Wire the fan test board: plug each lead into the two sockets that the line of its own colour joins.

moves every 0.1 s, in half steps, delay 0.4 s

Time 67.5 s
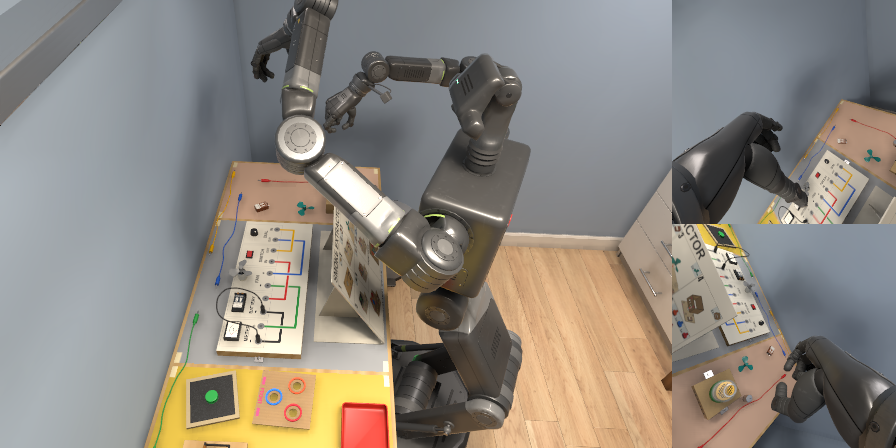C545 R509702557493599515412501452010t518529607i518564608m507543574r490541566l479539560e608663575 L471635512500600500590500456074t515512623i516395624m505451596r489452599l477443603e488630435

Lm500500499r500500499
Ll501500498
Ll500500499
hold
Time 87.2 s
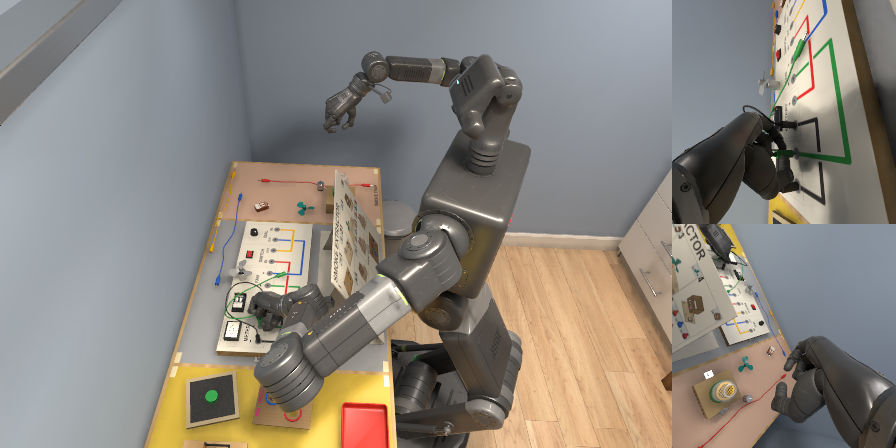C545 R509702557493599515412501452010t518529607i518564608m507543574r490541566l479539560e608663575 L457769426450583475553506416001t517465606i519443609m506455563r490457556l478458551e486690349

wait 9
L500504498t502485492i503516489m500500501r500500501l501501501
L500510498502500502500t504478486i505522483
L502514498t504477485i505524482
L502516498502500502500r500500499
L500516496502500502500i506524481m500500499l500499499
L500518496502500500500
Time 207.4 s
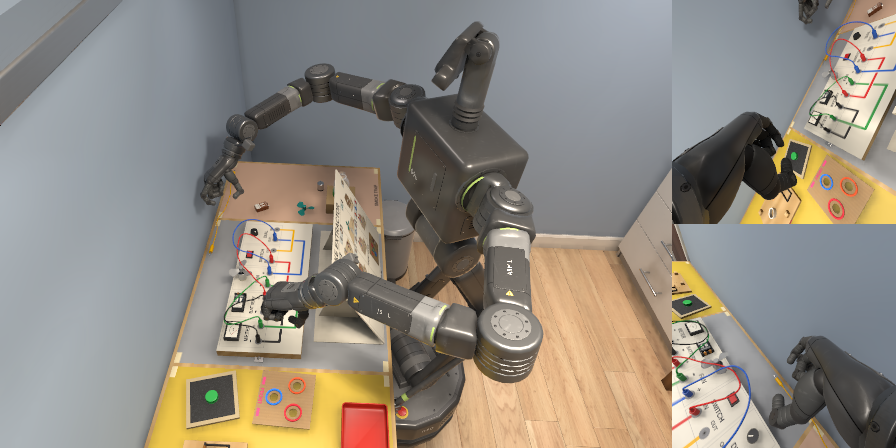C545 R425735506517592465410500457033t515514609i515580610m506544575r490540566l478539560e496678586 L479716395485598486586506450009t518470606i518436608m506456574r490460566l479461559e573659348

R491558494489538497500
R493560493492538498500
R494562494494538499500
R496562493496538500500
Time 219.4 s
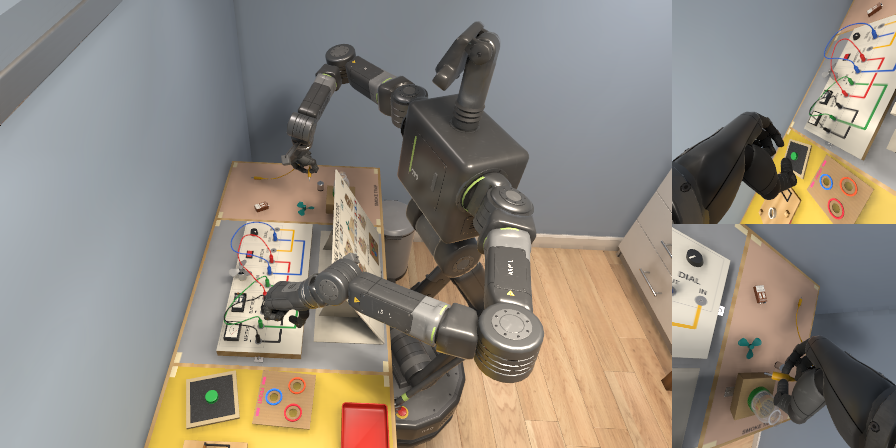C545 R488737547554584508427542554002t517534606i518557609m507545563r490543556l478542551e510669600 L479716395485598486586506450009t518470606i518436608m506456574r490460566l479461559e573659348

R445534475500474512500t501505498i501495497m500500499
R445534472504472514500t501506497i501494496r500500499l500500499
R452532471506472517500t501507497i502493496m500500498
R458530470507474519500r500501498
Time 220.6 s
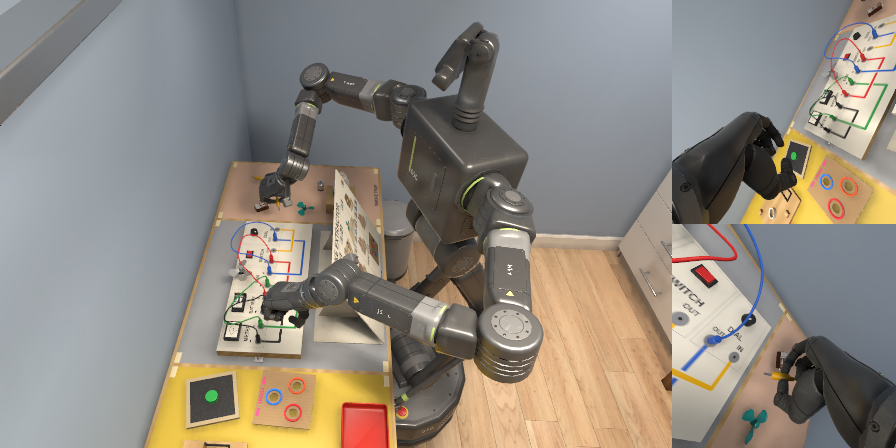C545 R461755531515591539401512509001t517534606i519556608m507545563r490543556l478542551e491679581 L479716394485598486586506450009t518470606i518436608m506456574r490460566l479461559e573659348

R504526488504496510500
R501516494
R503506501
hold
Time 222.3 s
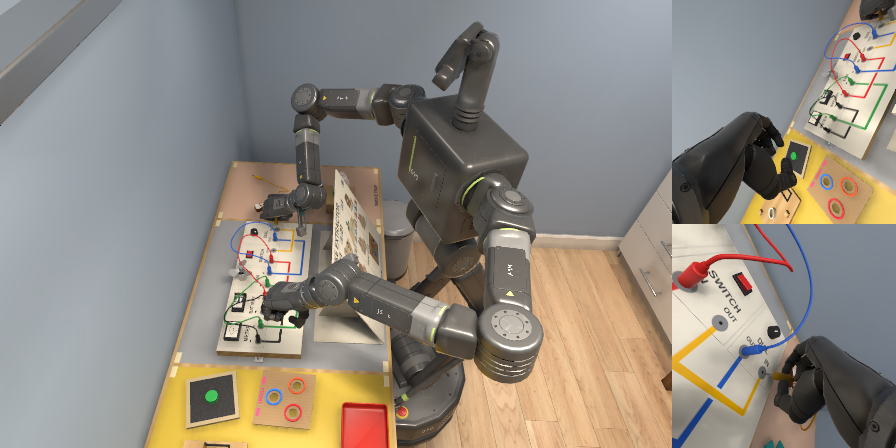C545 R460767525494588547400494499002t516534607i519556608m507544565r490542557l478542552e488687572 L479716394485598486586506450009t518470606i518436608m506456574r490460566l479461559e573659348

R501500494
R505500492t501505498m500500499l501500500
R505502492t501506497i501495497
Rt501507497i501494497m500501498r500501499l501500499
Rt502507497i501492497l500500499
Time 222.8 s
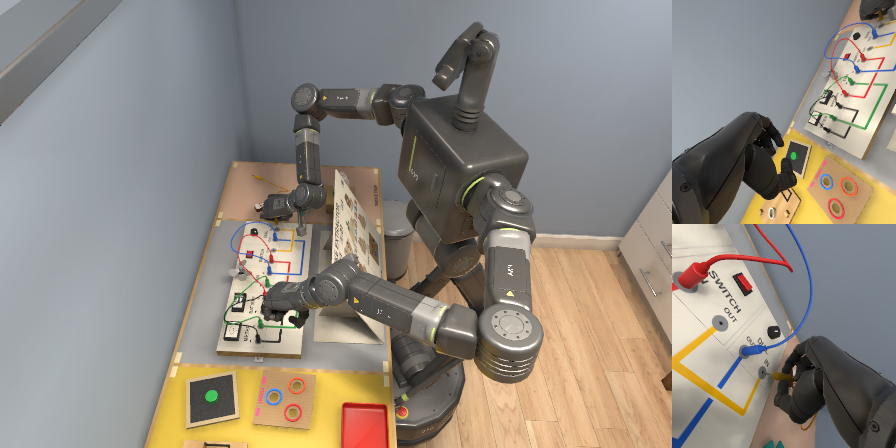C545 R460767525494588547400494499002t516534606i519556608m507544565r490542557l478542552e487687571 L479716394485598486586506450009t518470606i518436608m506456574r490460566l479461559e573659348

Rt502508497i501492496
Rt503508496i502491495
hold
hold
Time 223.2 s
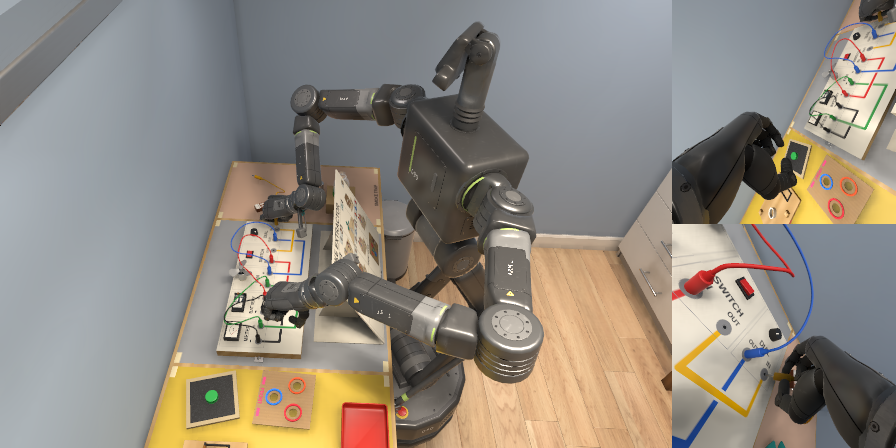C545 R460767523494588547400494499001t516535606i519557608m507545563r490543557l478542551e487688571 L479716394485598486586506450009t518470606i518436608m506456574r490460566l479461559e573659348

hold
hold
R502500499
R502498499
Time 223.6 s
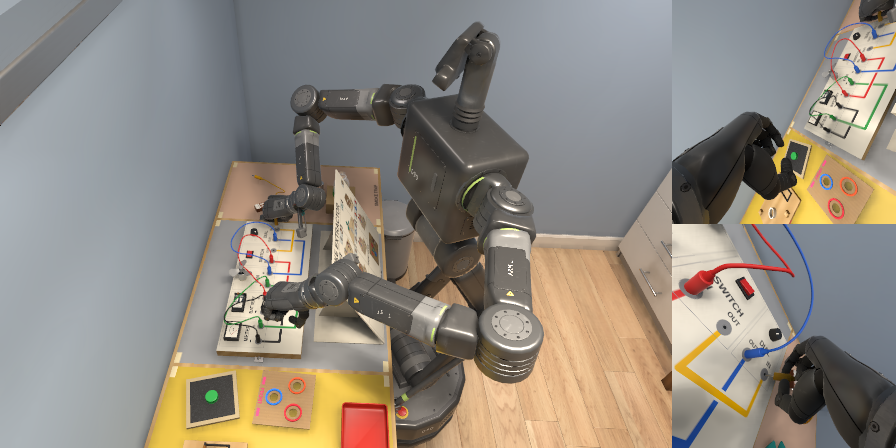C545 R460767523494588547400494499001t516535605i519557608m507545563r490543556l478542551e487688571 L479716394485598486586506450009t518470606i518436608m506456574r490460566l479461559e573659348

R503498498
Rt501506498i500494497r500500499
R502496499t501504499i500496498
Rr499500500
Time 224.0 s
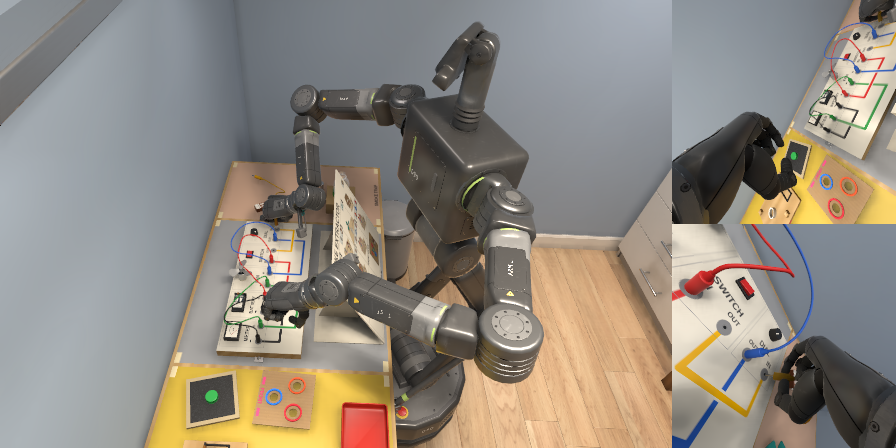C545 R460767523494588547400494499001t517535606i520557608m507545563r490543556l478542551e487688570 L479716394485598486586506450009t518470606i518436608m506456574r490460566l479461559e573659348

Rm500500501r500500501l501500501
hold
hold
hold
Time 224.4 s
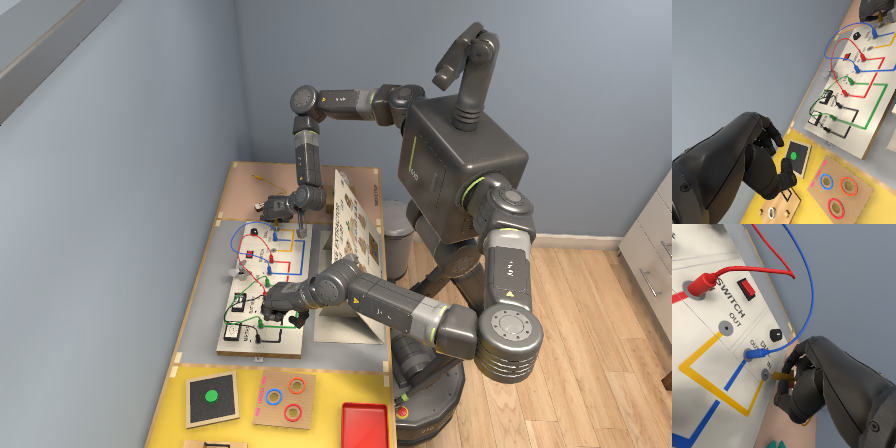C545 R460767523494588547400494499002t517534606i519557608m507545563r490543556l478542551e487688570 L479716394485598486586506450009t518470606i518436608m506456574r490460566l479461559e573659348

hold
R502498503
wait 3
R502500503
R504500507
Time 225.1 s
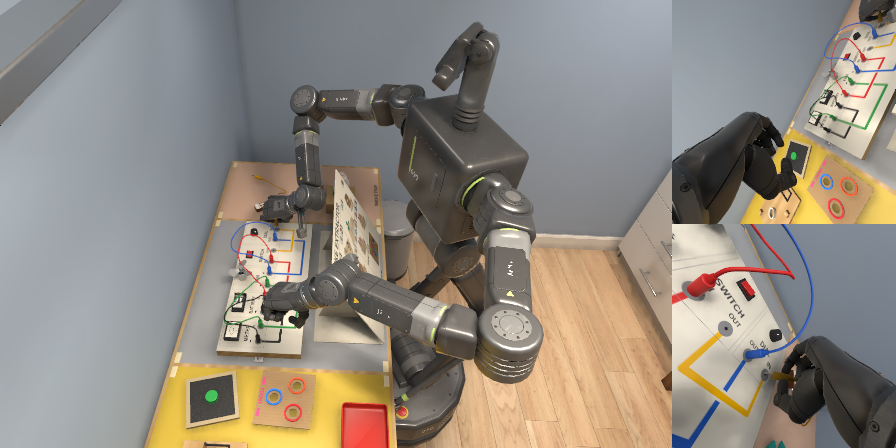C545 R460767523494588547400494499002t517534606i519557608m507545564r490543557l479542552e487688570 L479716394485598486586506450009t518470606i518436608m506456574r490460566l479461559e573659348

hold
Rt500505498m500499501
hold
hold
hold
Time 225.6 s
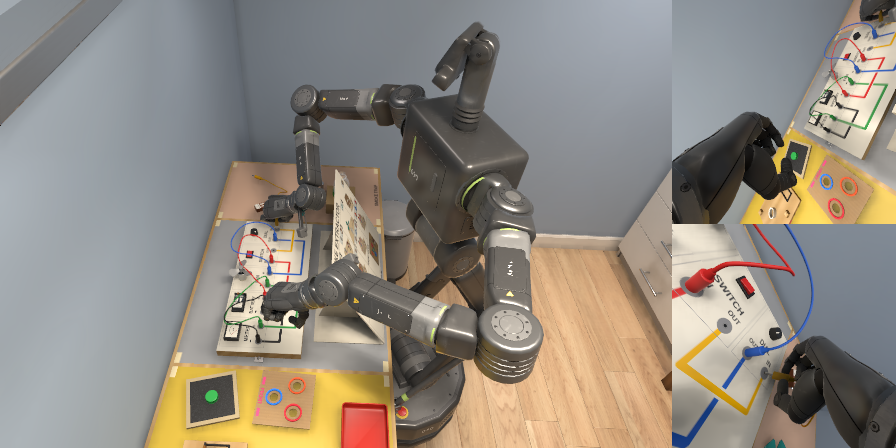C545 R461767524494588547400494499002t517534606i519557608m507545564r490543557l479542552e487688571 L479716394485598486586506450009t518470606i518436608m506456574r490460566l479461559e573659348

hold
hold
R500500500
hold
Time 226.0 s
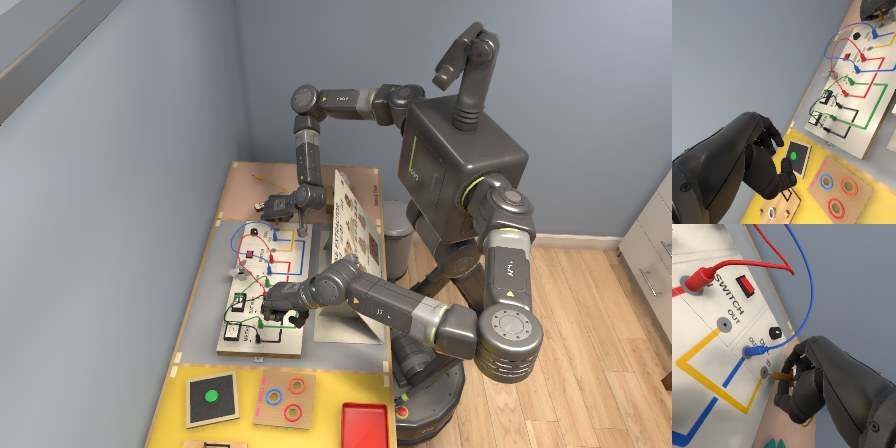C545 R461767524494588547400494499001t517534606i519557608m507544565r490543557l479542552e487688571 L479716394485598486586506450009t518470606i518436608m506456574r490460566l479461559e573659348

R500500500
R500500500
hold
R502500499
R502500499
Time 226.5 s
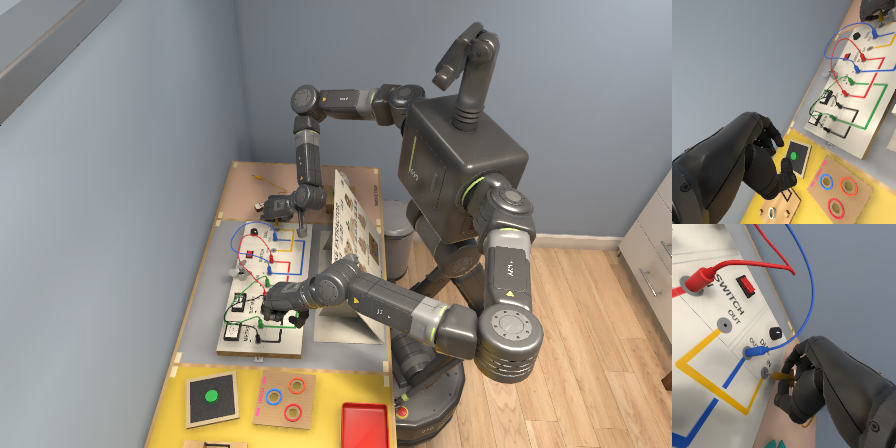C545 R461768524494588547400494499001t516534606i519557608m507544565r490543557l479542552e487688571 L479716394485598486586506450009t518470606i518436608m506456574r490460566l479461559e573659348

hold
hold
hold
hold
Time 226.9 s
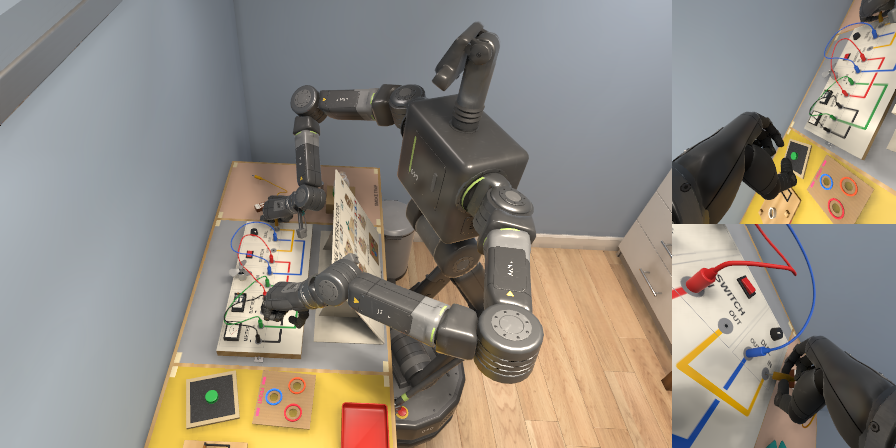C545 R460768523494588547400494499001t516534606i519557608m507544565r490543557l479542552e487688570 L479716394485598486586506450009t518470606i518436608m506456574r490460566l479461559e573659348

R502500499
R503500498
R504500495
R504498491t500505497
R505498490t500506497i500494498m500501499
R505498490t501506497i501493497r500500499
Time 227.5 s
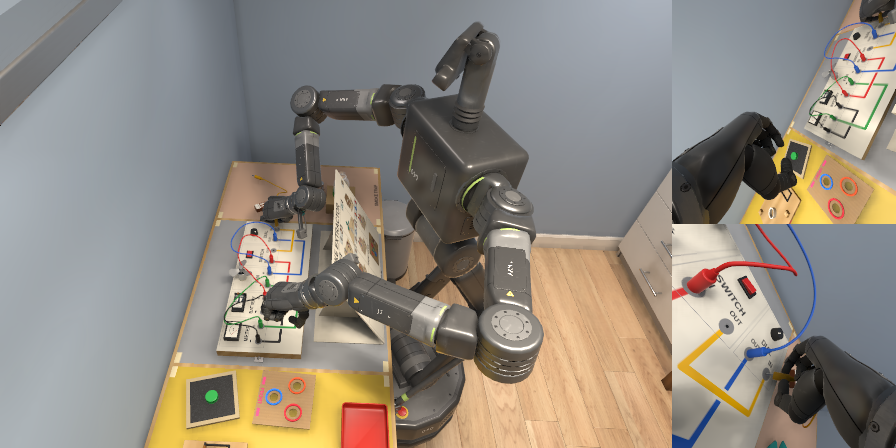C545 R461768523494588547400494499001t516534606i519557608m507544565r490543557l479542552e487688570 L479716394485598486586506450009t518470606i518436608m506456574r490460566l479461559e573659348

R505498490t502507498i501492496m500501498l500500499
R505500490t503508497i502491495
R503502493i502490494
R502504496
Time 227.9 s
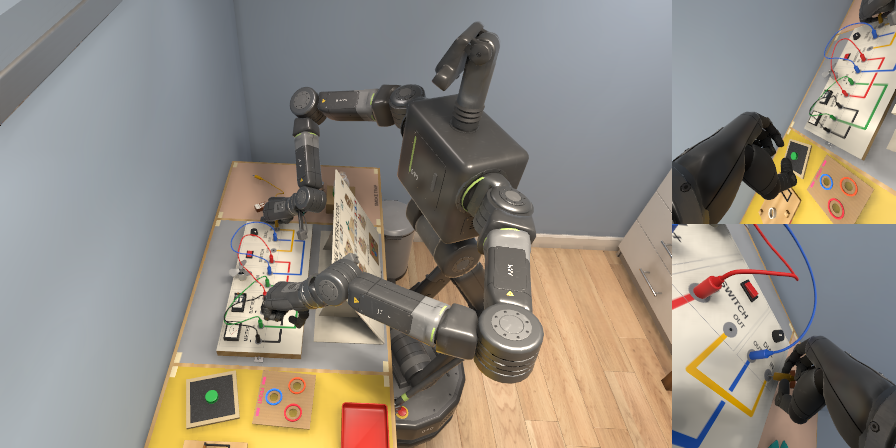C545 R461768521494588547400494499001t516535606i518557609m507545564r490543557l479542552e487689569 L479716394485598486586506450009t518470606i518436608m506456574r490460566l479461559e573659348

R502504499t502509496
R502506499
hold
hold
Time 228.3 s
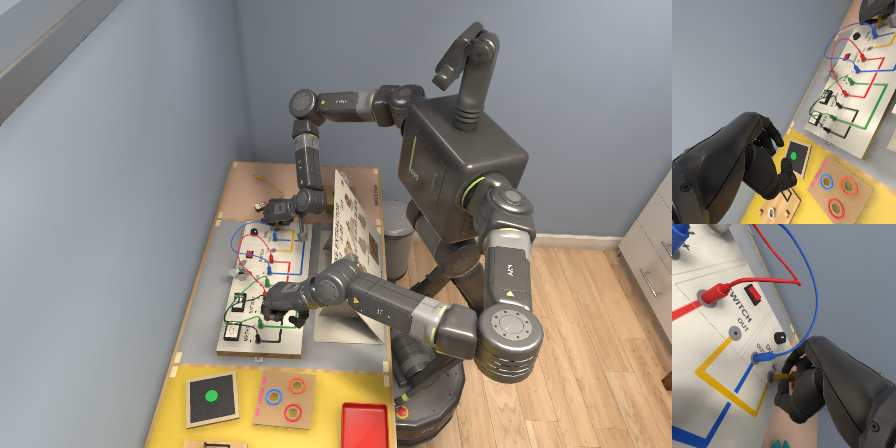C545 R461768520494588547400494499002t517535606i519557609m507545563r490543556l478542551e486689567 L479716394485598486586506450009t518470606i518436608m506456574r490460566l479461559e573659348

hold
hold
hold
hold
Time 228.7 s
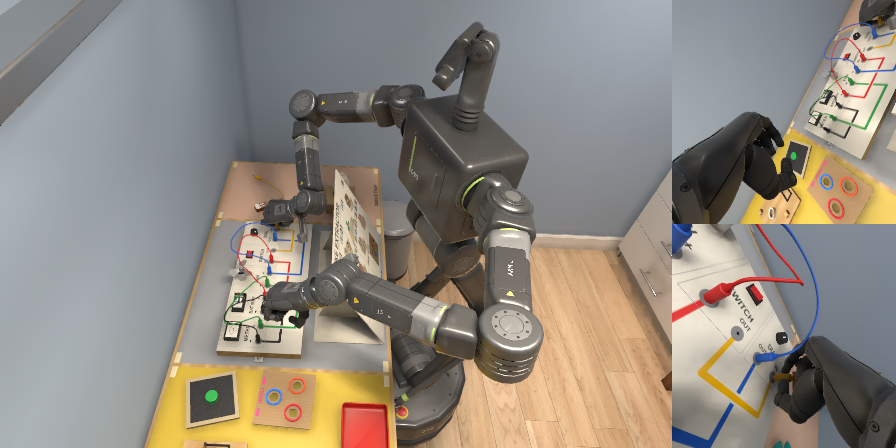C545 R461769520494588547400494499002t516535606i519557609m507545563r490543556l478542551e486690567 L479716394485598486586506450009t518470606i518436608m506456574r490460566l479461559e573659348

hold
hold
hold
hold
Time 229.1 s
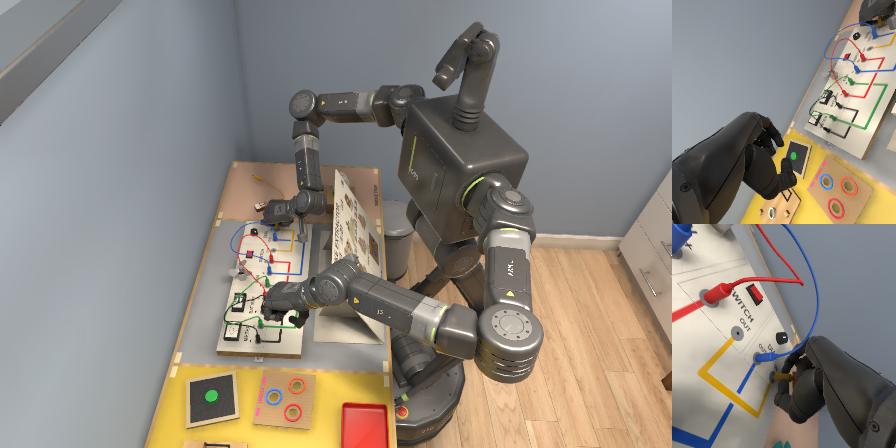C545 R461769520494588547400494499002t516535606i519557609m507545563r490543556l478542551e486690567 L479716394485598486586506450009t518470606i518436608m506456574r490460566l479461559e573659348

hold
hold
R503502501t502512494i502487492m500499501
R503508501499500503500t504519489i504481487r500500501l500500501
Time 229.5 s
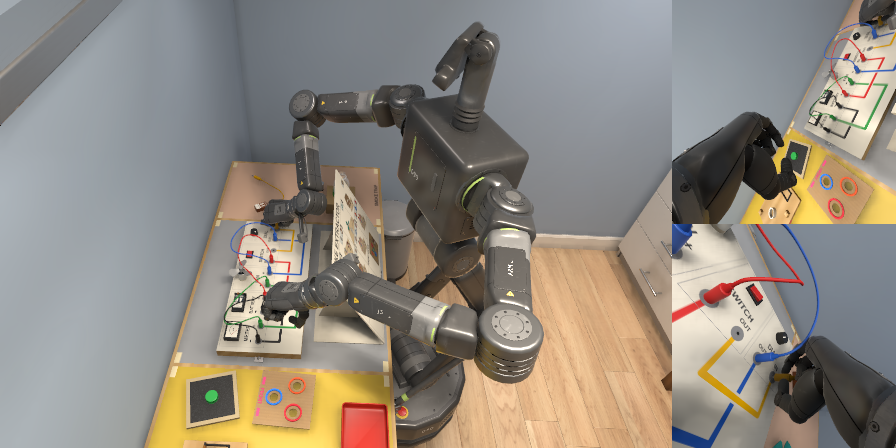C545 R461769520494588547400494499002t516535606i519557609m507545563r490543556l478542551e486690567 L479716394485598486586506450009t518470606i518436608m506456574r490460566l479461559e573659348

R503512501t504523485i505477483
R501512502499500503500
R502514503499498503500i506477482r499500499
R502514503500498504500t505523485m500500499l500500499
R502514503
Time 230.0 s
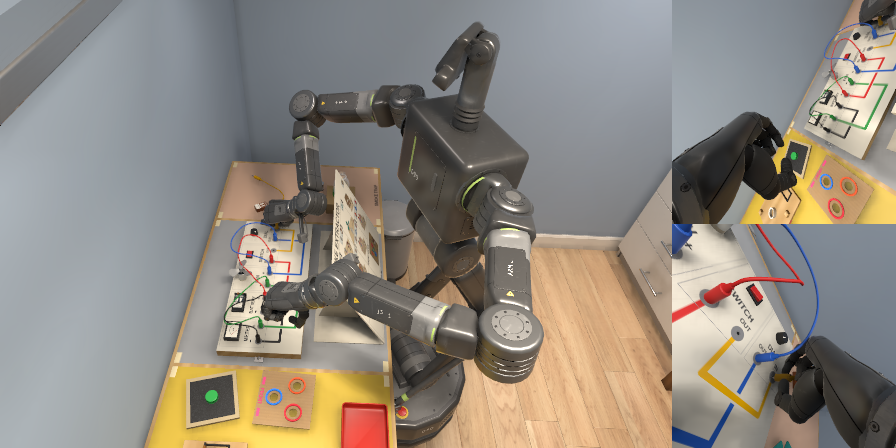C545 R461769520493588547400493499001t516535606i518557609m507545563r490543556l478542551e486690567 L479716394485598486586506450009t518470606i518436608m506456574r490460566l479461559e573659348

R500514504501502502500
R500514504500500504500
hold
R500516504500500500500
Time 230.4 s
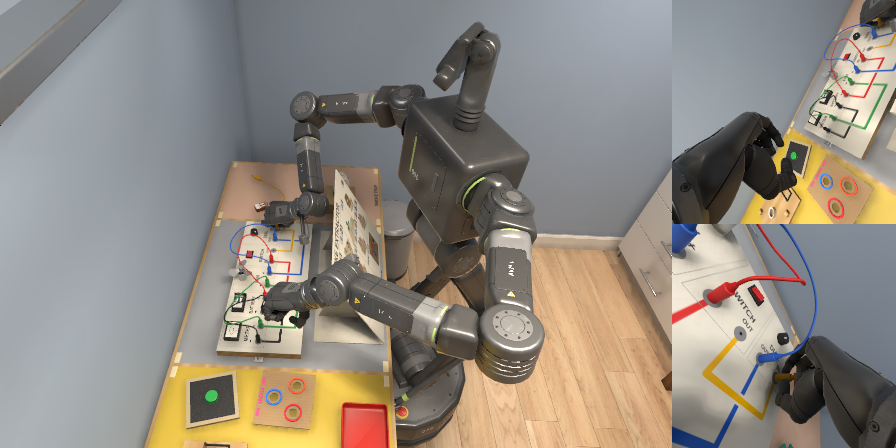C545 R461770519490588547401490498001t515535606i518557609m507545563r489543556l478542551e487692567 L479716394485598486586507450009t518470606i518436608m506456574r490460566l479461559e573659348

R500518504
hold
R501518506
hold
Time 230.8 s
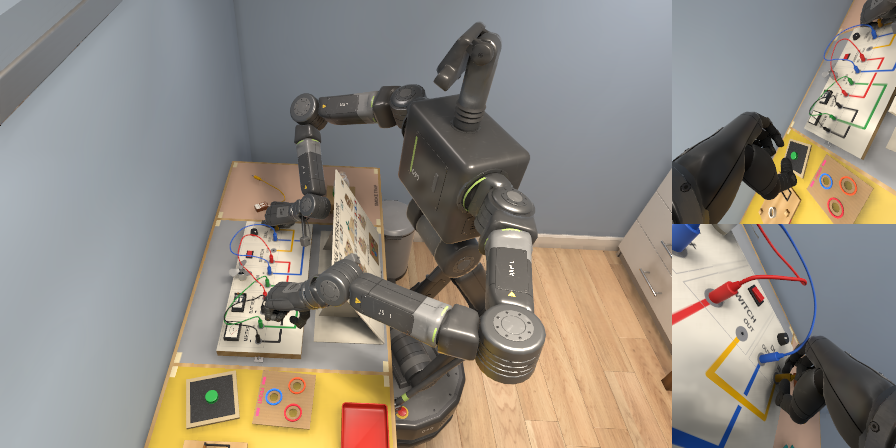C545 R461771519488588547401487499001t515535605i518558609m507545563r489543556l478542551e487692566 L480716394485598487586507450009t518470606i518436608m506456574r490460566l479461559e573659348

hold
R501520506500500496500
hold
hold
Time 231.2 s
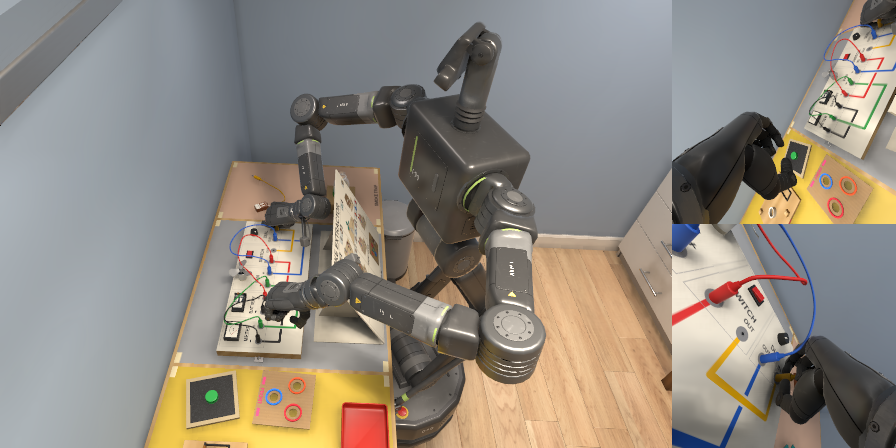C545 R461771519488588547401487499001t515536605i518558609m507545563r489543556l478542551e487692566 L480716394485598487586507450009t518470606i518436608m506456574r490460566l479461559e573659348

hold
R498494504t506522487i506477483
R499486506t505515492i504484489m500499503r500500502l501500501
R499488506t503503499i501498496m500499506r501499504l501499503
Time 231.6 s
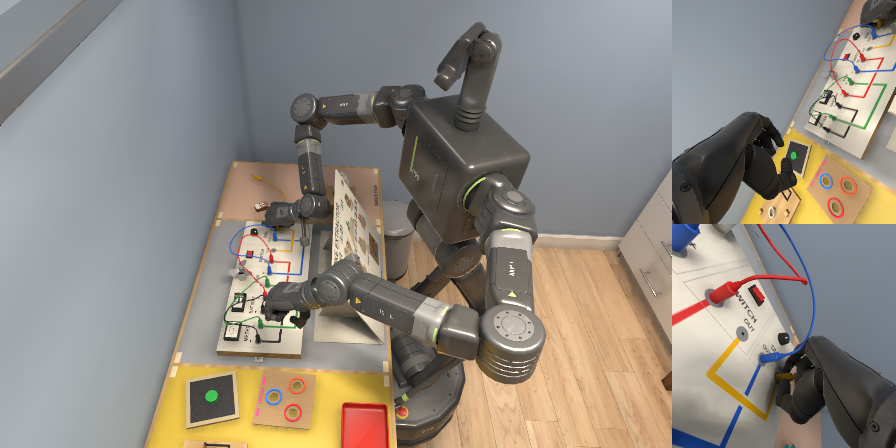C545 R461771519489588546401488499001t515536605i518558609m507545563r489543556l478542551e487692566 L480716394485598487586507450009t518470606i518436608m506456574r490460566l479461559e573659348

R500486504499502503500t501494501i499508499m500499510r501498508l501498508
R497468507492506502500t501492501i499510499m499500510r500499505l500498505
R491450512484514501500t500492501i499509500m499501509
R486446516480520498500t500496500i500504500r500500502l500500502
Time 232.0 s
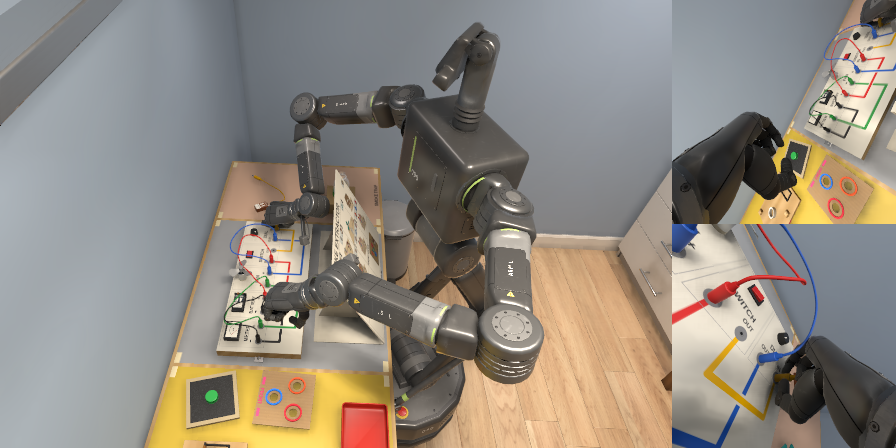C545 R461770520490588547401490499000t517535606i518557609m507544564r489542557l478542551e487692567 L479717394485598486586506450009t518470606i518436608m506456574r490460566l479461559e573659348

R486448516480522498500t500500499i500500499m500500501r500500502
R485448518481526500500i500499500r500500502e509470530
R485450521482528502500t500501500r500500502l501500501e510472527
R485452521483530503500m500500499e511478526
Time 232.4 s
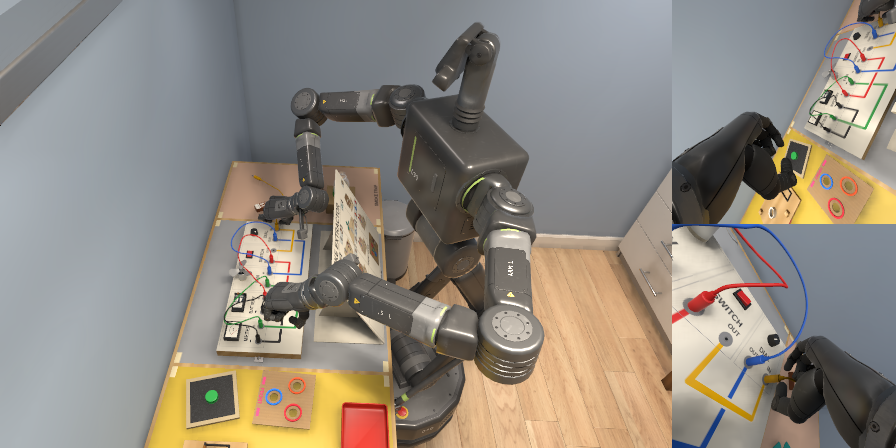C545 R460763521492591541401489506013t518528607i517567608m506544575r490541563l478539557e488687573 L479716394485598486586507450009t518470606i518436608m506456574r490460566l479461559e573659348

R484456524484532505500i500499500r500499501e512482523
R482460528484534505500e513482525
R482464532484534505500e514484522
R483468534485534507500
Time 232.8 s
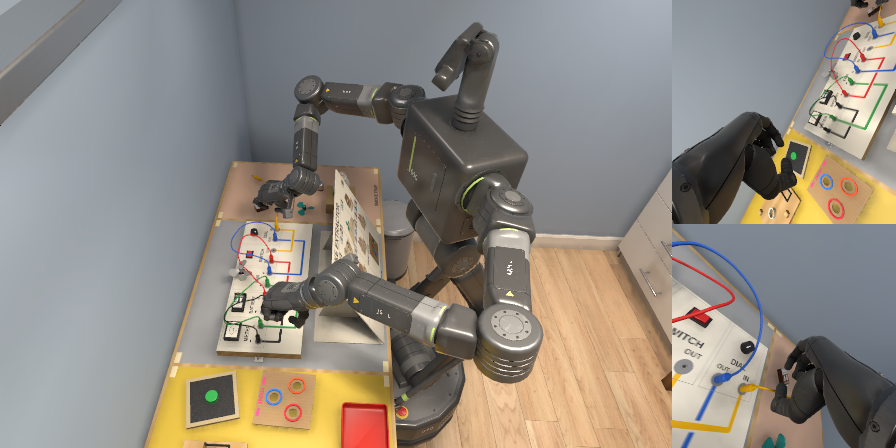C545 R457753525499596528404491527012t518528606i518566608m506544575r490541565l478539559e491682579 L479717394485598486586506450009t518470606i518436608m506456574r490460566l479461559e573659348

R482472535485534509500
R482476539486534508500
R484480543486534508500
R482486544487532510500
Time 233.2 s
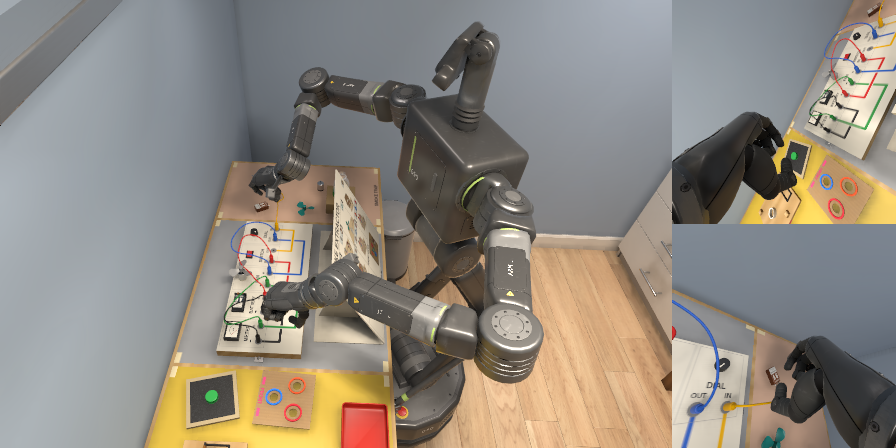C545 R453745530501599516414492551012t518528607i518566608m506544574r490540566l479539559e494679584 L479717394485598486586506450009t518470606i518436608m506456574r490460566l479461559e573659348

R483492545488530512500
R483496548490530511500
R483498548491530512500
R485504552491528512500
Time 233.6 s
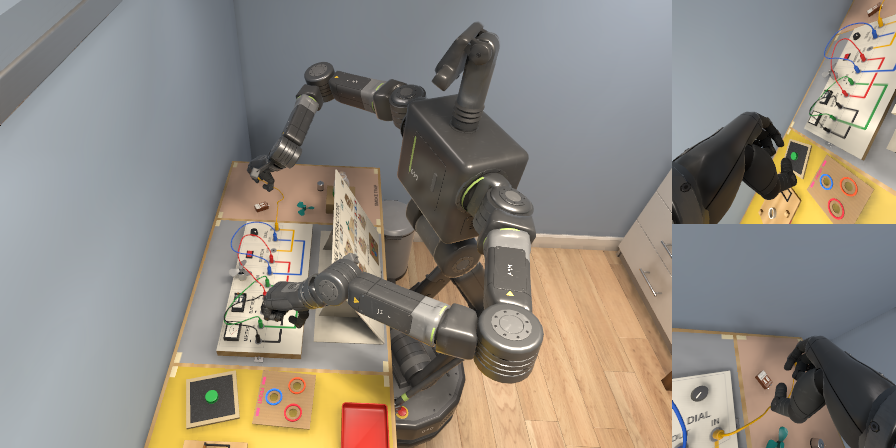C545 R449741538497600506431494572012t518528607i518566608m506544574r490540566l479539559e498677589 L479716394485598486586506450009t518470606i518436608m506456574r490460566l479461559e573659348

R486508553491528512500
R488510552492528514500
R489512551492526514500
R490516553494526513500e516494514
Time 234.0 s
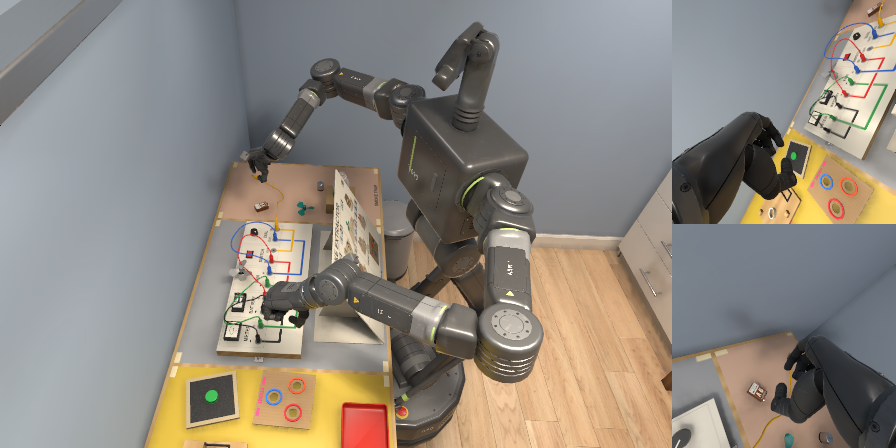C545 R444740548489599500449495586012t518528607i518566608m506544574r490540566l479539559e502676593 L479716395485598486586506450009t518470606i518436608m506456574r490460566l479461559e573659348

R492518552495526515500e515496512
R494522551495526515500e513498510
R497524549495524515500
R500526549498524515500
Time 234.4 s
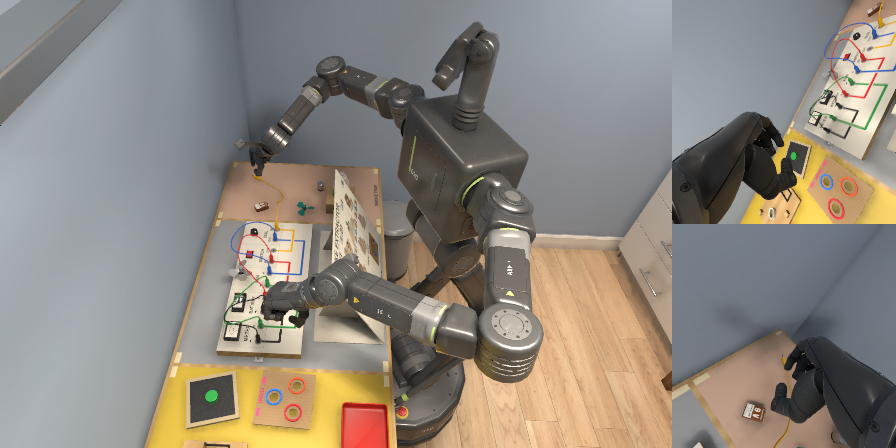C545 R441743560479598497467496594012t518528607i518566608m506544574r490540566l479539559e506676597 L479716395485598486586506450009t518470606i518436608m506456574r490460566l479461559e573659348

R502526546498524515500
R504528545498524515500
R505528542499524514500
R506530541498524513500
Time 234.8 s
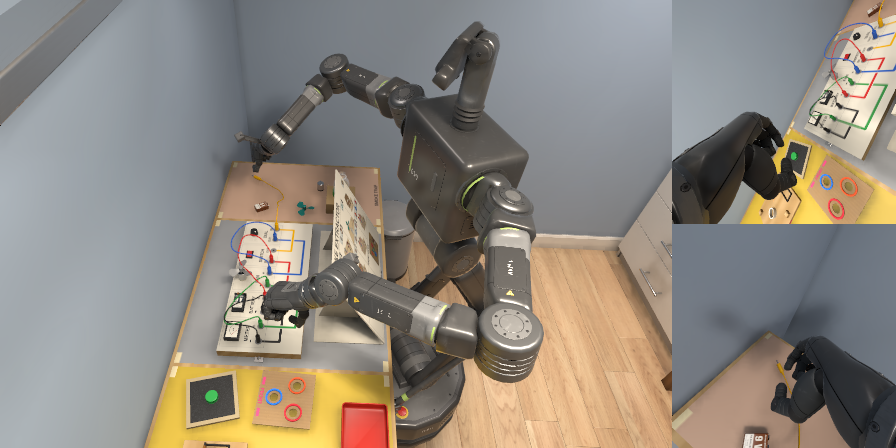C545 R439748571468595498486497599012t518528607i518566608m506544574r490540566l479539559e509676599 L479716395485598486586506450009t518470606i518436608m506456574r490460566l479461559e573659348

R508530535498522513500
R507530531500520512500
R507530526502518511500
R507532524501516509500e501528494
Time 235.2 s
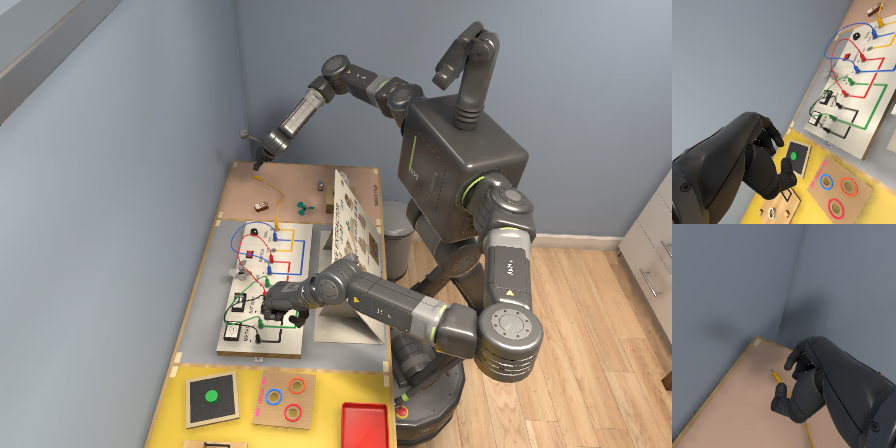C545 R439755581458591504505498600012t518528607i518566608m506544574r490540566l479539559e510678599 L479716395485598486586506450009t518470606i518436608m506456574r490460566l479461559e573659348

R505530520501514506500e512542497
R505528516500512504500e514546496
R505524511500510504500e511540495
R503514505501506502500
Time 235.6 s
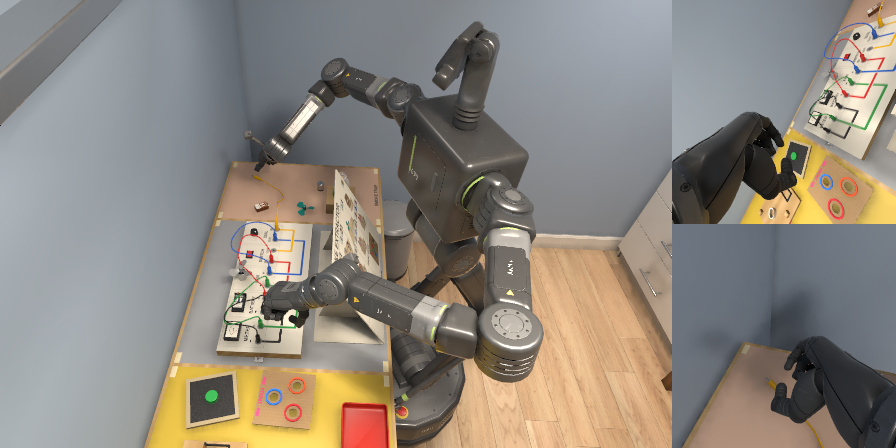C545 R440762588451587510519499598012t518528607i518566608m506544574r490540566l479539559e510681598 L479716395485598486586506450009t518470606i518436608m506456574r490460566l479461559e573659348

hold
R502496499
hold
hold
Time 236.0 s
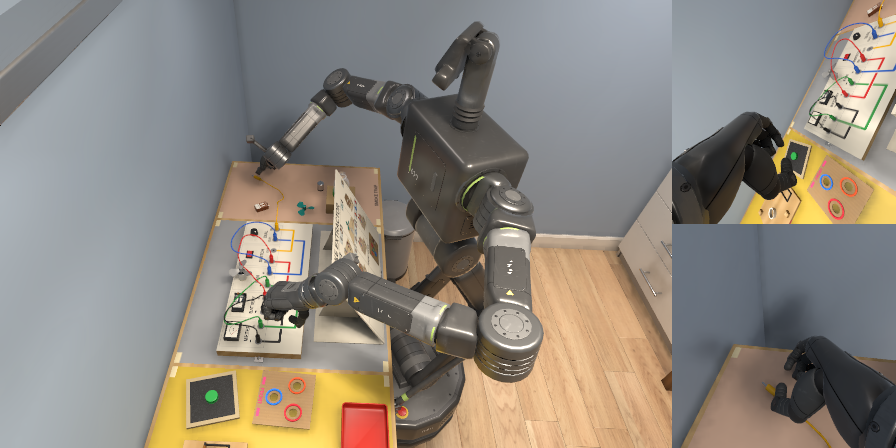C545 R440768591450585515527500596012t518528607i518566608m506544574r490540566l479539559e512689597 L479716395485598486586506450009t518470606i518436608m506456574r490460566l479461559e573659348

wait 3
R501496497
hold
hold
R502498499
R498506497500502500500
R491518494499506503500
R486526492499508503500e491534477
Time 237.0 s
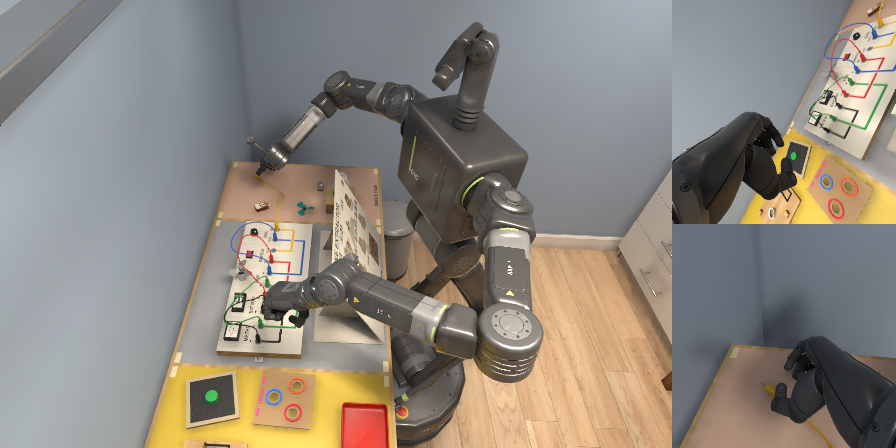C545 R441768591450585515528499596012t518528607i518566608m506544574r490540566l479539559e512689597 L479716395485598486586506450009t518470606i518436608m506456574r490460566l479461559e573659348

R485530491501508502500e491540475
R490528492e494532478
R497520495500502500500e497520488
R500514500
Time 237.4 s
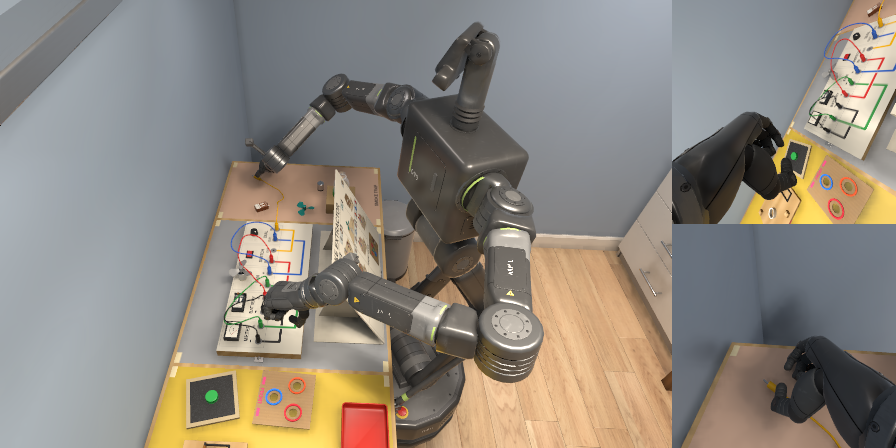C545 R439772590450585516531500595012t518528607i518566608m506544574r490540566l479539559e511693595 L479716395485598486586506450009t518470606i518436608m506456574r490460566l479461559e573659348

R501514502
R502512499
R502510499
R502508499
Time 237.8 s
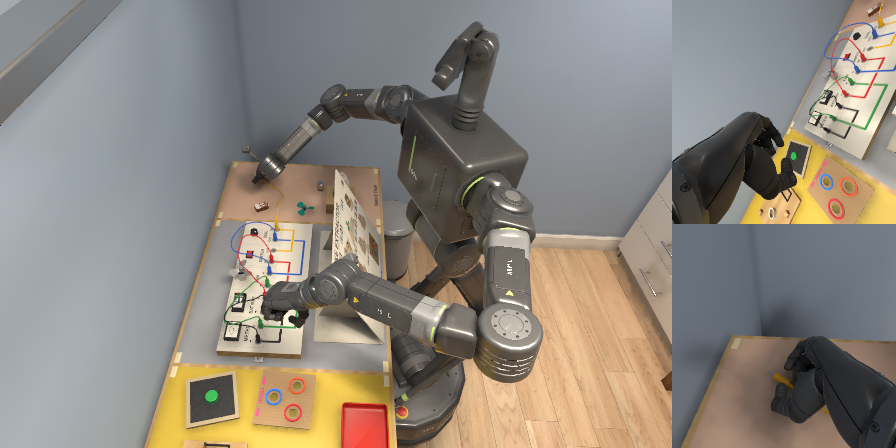C545 R437777590450585518533500594012t518528607i518566608m506544574r490540566l479539559e510699591 L479717395485598486586506450009t518470606i518436608m506456574r490460566l479461559e573659348

hold
hold
Rt500502500i500497500
Rt500504500i501495500
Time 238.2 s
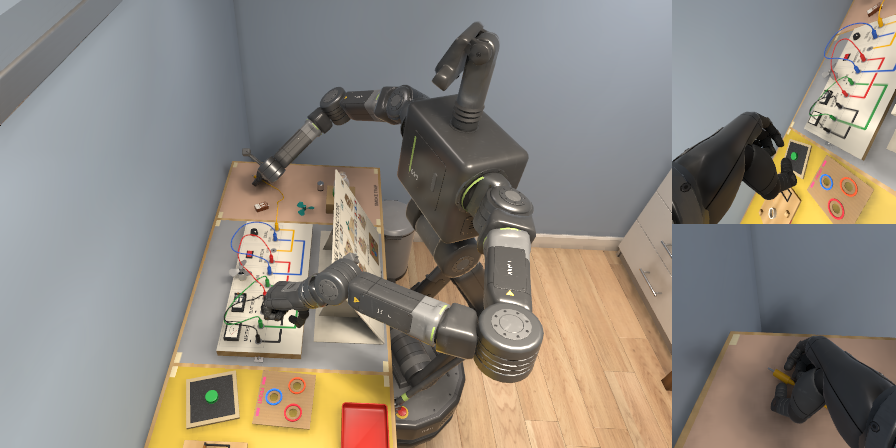C545 R437780590450585518533500594011t518529606i518566608m506544574r490540566l479539559e510700590 L479716395485598486586506450009t518470606i518436608m506456574r490460566l479461559e573659348

R502500499
R502502499t499504500i500495500
Ri500495500
Rt499502500i500495500
Ri500498500
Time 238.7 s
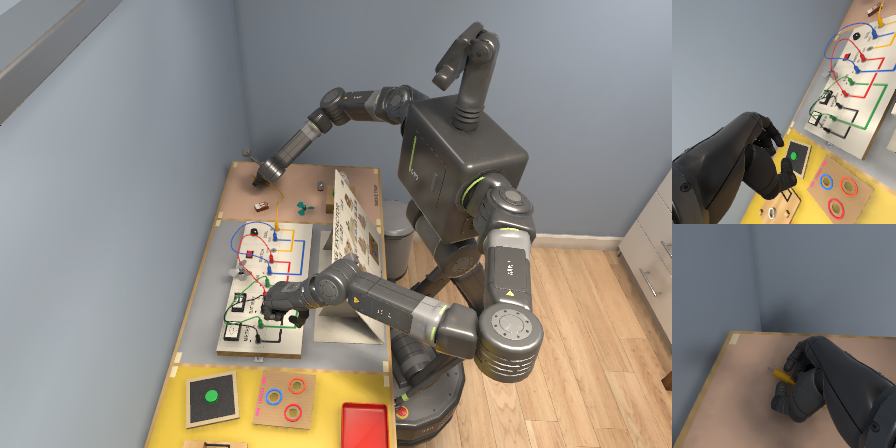C545 R437780589450585518533500594007t518531606i518562608m506544574r490540566l479539559e510700590 L479716395485598486586506450009t518470606i518436608m506456574r490460566l479461559e573659348

Rt500500499i501498499m500500499
Rt500504497i501496497m500500497r500500497l500500498
Rt500506496i501494496
Rt500506497m500500497r500500497l501500497
